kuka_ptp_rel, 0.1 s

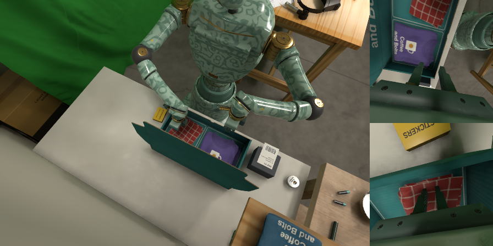R joints 96 12 -110 83 112 -82 6, 506 -38 798, -1 -1 -100, -100 2 1, 20. L joints 99 46 -75 111 140 -129 21, 469 202 1001, 0 0 -100, -100 0 0, 38. Torso joints 265. Base. Camera 888 174 1864, -36 -16 -92, -46 89 2

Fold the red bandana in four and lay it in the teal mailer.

R: PTP_REL {A1 -0.05, A2 0.21, A3 0.09, A4 0.22, A5 -0.17, A6 0.23, A7 -0.07}
R: GRIP(19.8)
